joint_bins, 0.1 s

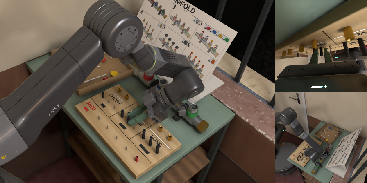R joints 22 71 54 23 100 25, 529 -160 46, -46 61 -64, -79 -61 -1, 19. Torso joints 471. Base. Camera -67 -443 855, 63 29 -72, 47 -88 7

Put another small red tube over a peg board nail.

128 128 127 128 129 128 55 128 128 128 128
